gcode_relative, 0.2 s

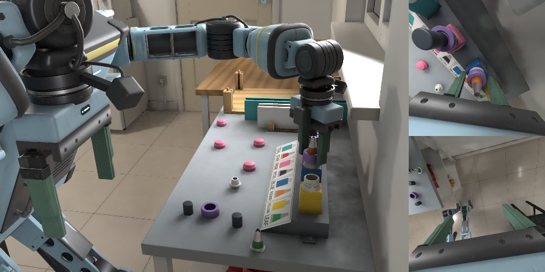R 340 -314 271, 0 0 -100, 0 -100 0, 110. L 613 144 111, 0 -1 -100, 64 -77 0, 48. Base. Camera 581 -666 515, -23 88 -41, 97 23 -5

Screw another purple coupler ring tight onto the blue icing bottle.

T2 G91 G1 X0.0 Y0.0 Z0.0 A-0.1 B0.0 C7.7 S48.3
